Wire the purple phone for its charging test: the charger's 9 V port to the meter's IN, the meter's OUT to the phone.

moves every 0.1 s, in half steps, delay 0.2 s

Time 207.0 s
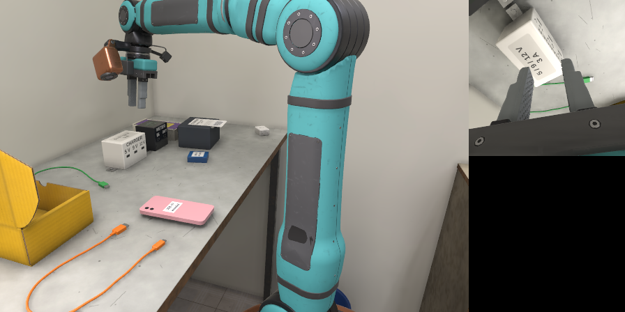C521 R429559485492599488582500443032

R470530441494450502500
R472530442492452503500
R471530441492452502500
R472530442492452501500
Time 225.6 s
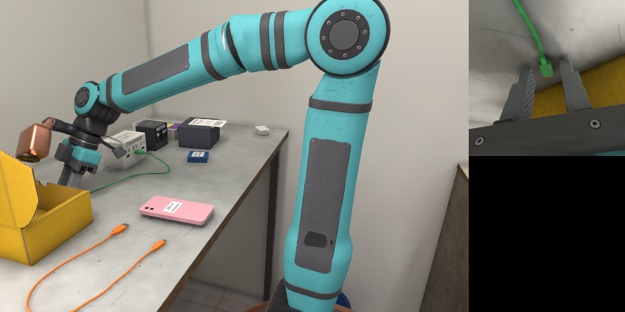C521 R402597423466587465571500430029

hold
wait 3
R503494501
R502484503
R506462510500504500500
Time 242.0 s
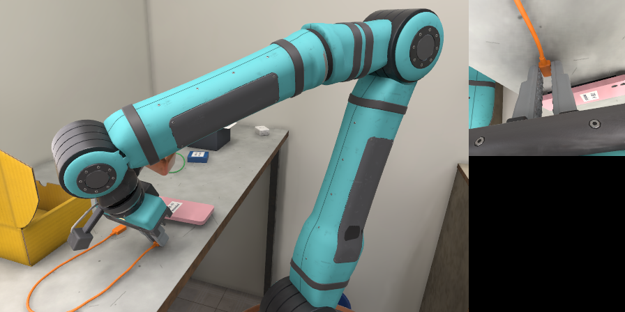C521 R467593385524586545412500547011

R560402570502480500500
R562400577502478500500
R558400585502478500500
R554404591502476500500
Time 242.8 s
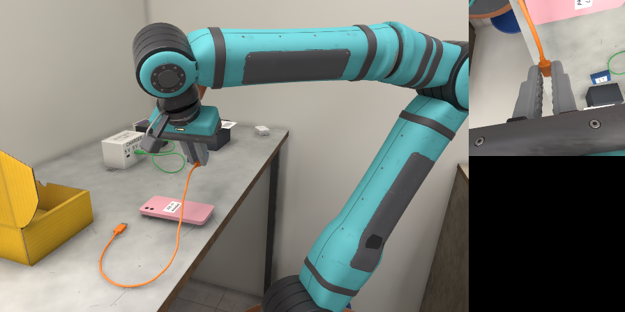C521 R484562411513586549403501524011

R517454593504476502500
R513466588504478502500
R508472584504478501500
R508476583502478500500
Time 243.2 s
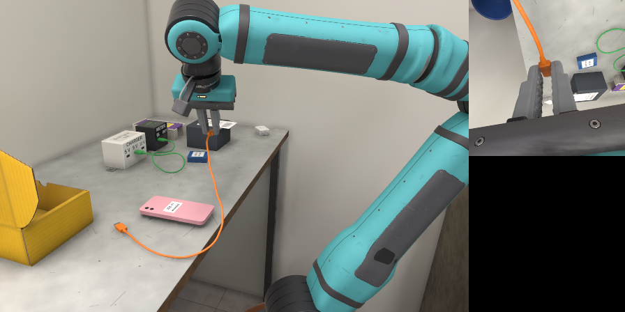C521 R488554425506586550401500511011

R505482581502480500500
R506486578502480500500
R506490576502480501500
R506490577502480501500
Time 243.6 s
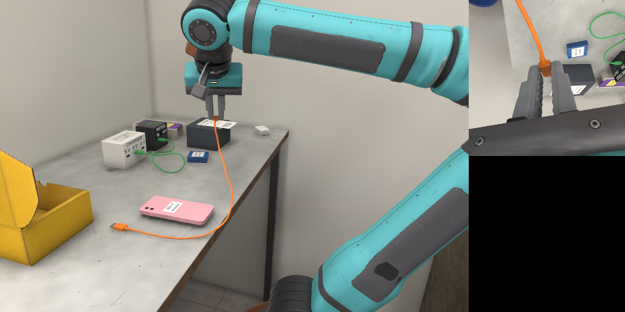C521 R490550440499586551400500498011

R505492578502480501500
R507494577502480501500
R508496577502480501500
R509498578502480501500
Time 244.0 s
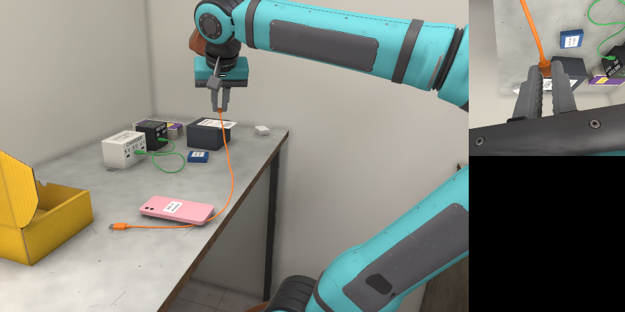C521 R491549453493586550401500486011

R509500582502478501500
R511500587502478501500
R514500590502476501500
R517502595500476500500
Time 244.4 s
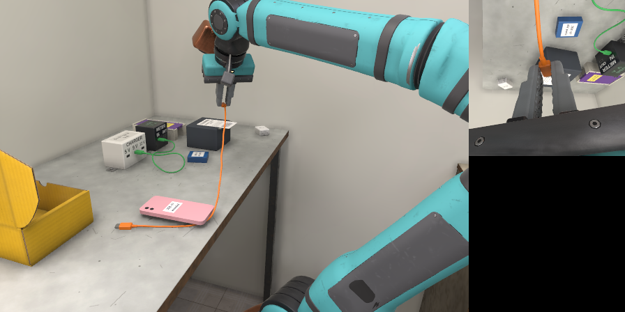C521 R493549466487586549404500474011

R521502600500474500500
R524502608502472501500
R527502619502470501500
R530502627503466500500
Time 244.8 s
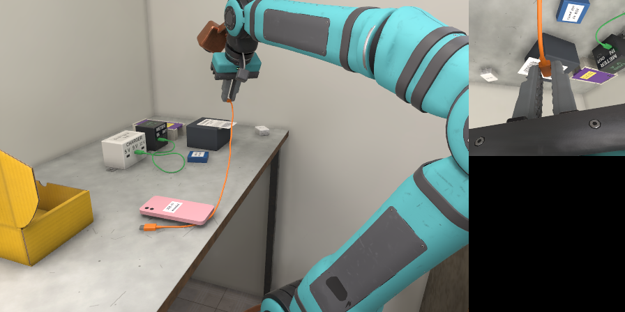C521 R495549479480586547408500461011

R528502635501464499500
R520502635501460499500
R509502634500458500500
R486504625500456500500
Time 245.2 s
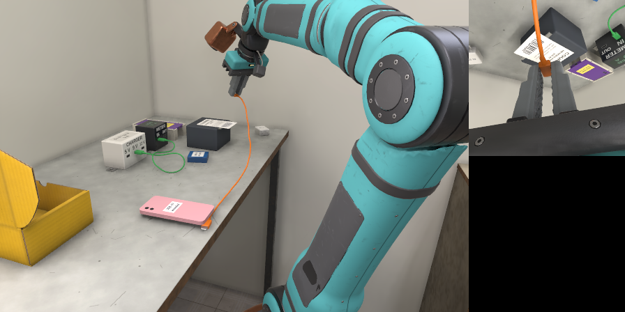C521 R500549503470586542419500441011

R461506612500454500500
R431514595501454502500
R407524577501458502500
R393538559501462502500
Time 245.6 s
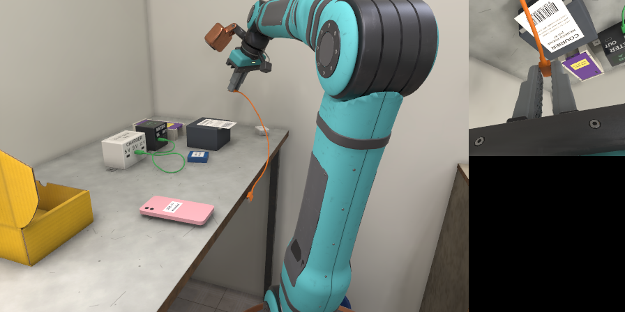C521 R495551523461586532437500422011

R386554543501466502500
R384566532501470502500
R389576525500476502500
R394584519500480500500
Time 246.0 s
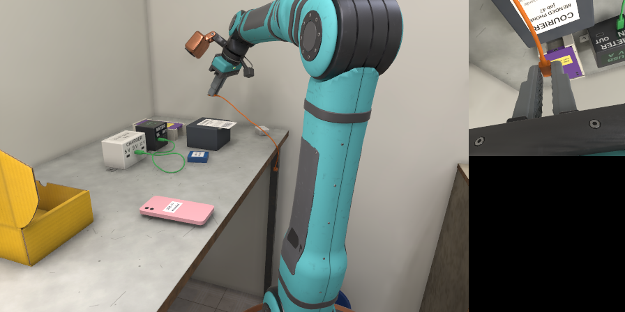C521 R476559532455586523454500411011

R399588516500484500500
R413582514500486502500
R435572509500490502500
R460554506
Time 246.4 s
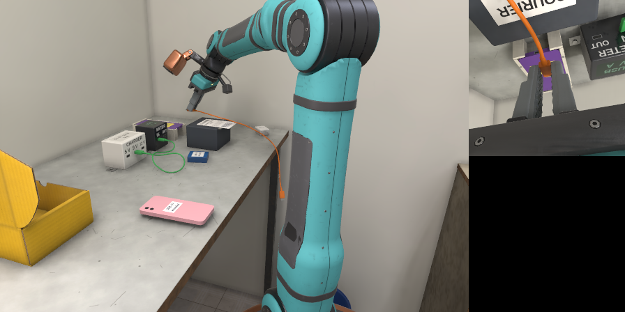C521 R458574536453586518464500407011

R480532501500496500500
hold
R498504498
hold
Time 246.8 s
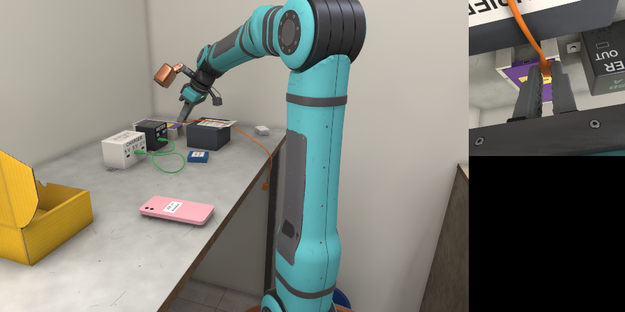C521 R453581537452586517467500406011

hold
hold
hold
hold
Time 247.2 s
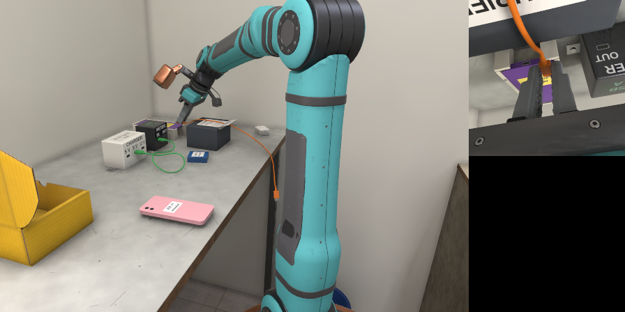C521 R453582537452586517467500405011

hold
hold
hold
hold
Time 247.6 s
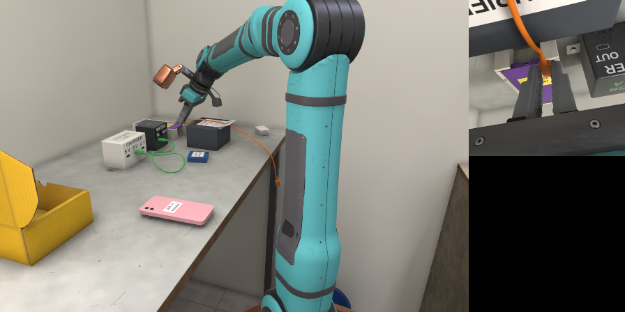C521 R453582537452586517467500406011

hold
hold
hold
hold
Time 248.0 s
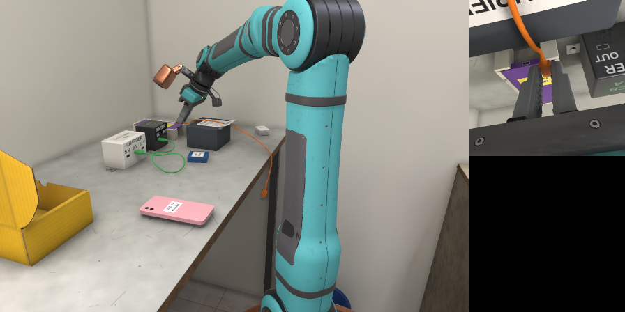C521 R453582537452586517467500406011

hold
hold
hold
hold
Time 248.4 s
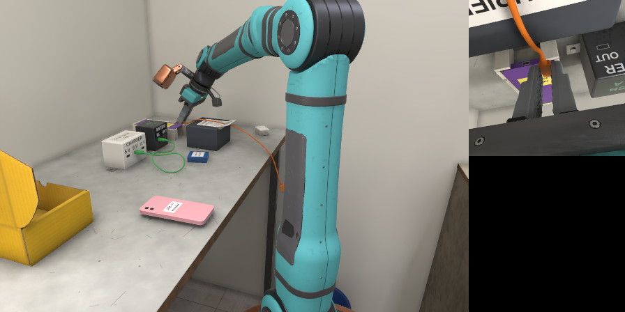C521 R453582537452586517467500406011

hold
hold
hold
hold
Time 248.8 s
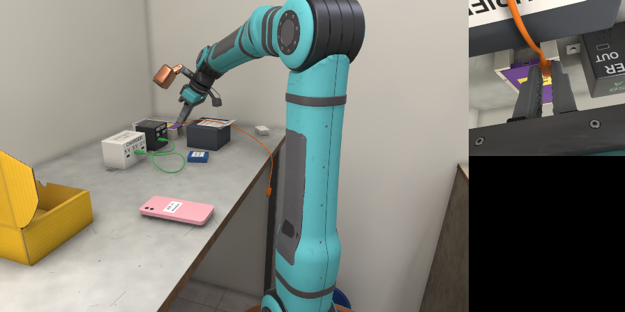C521 R453582537452586517467500406011

hold
hold
hold
hold
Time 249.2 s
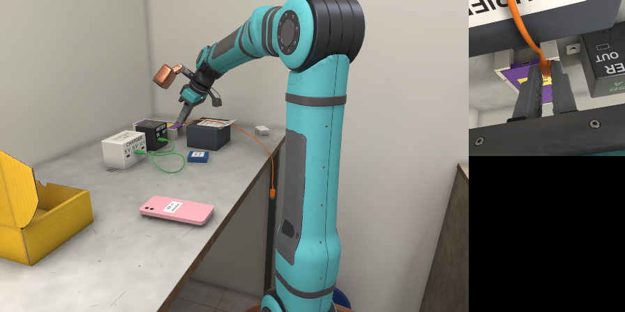C521 R453582537452586517467500406011

hold
hold
hold
hold
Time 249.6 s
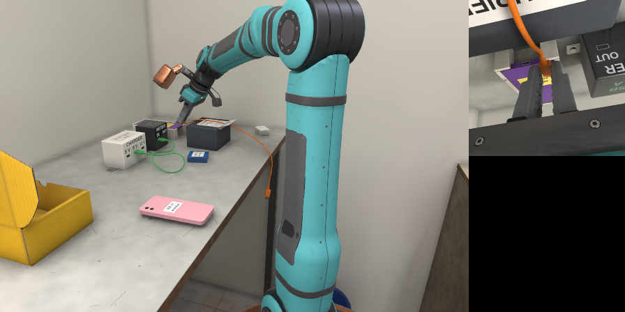C521 R453582537452586517467500406011

hold
hold
hold
hold
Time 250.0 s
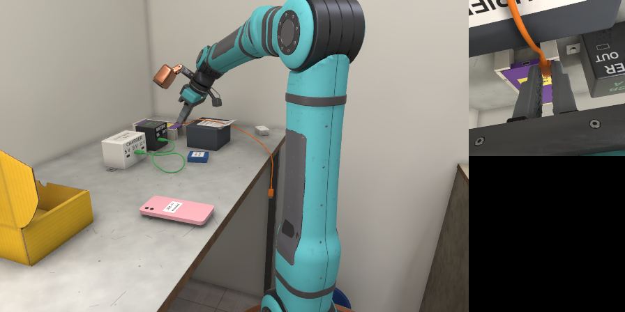C521 R453582537452586517467500406011

hold
hold
hold
hold
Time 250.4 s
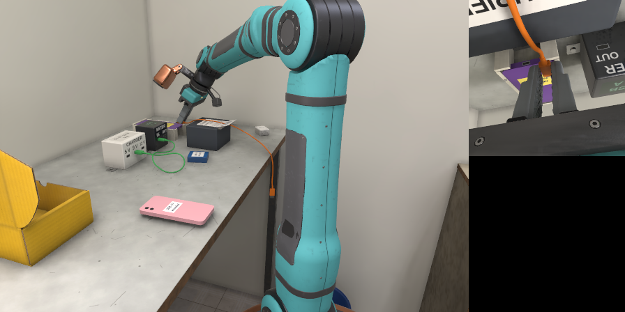C521 R453582537452586517467500406011

hold
hold
hold
hold
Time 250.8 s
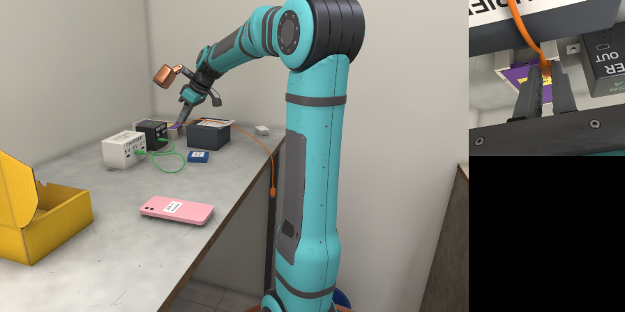C521 R453582537452586517467500406011

R504500504
R509506512
R513518523500500502500
R516528529
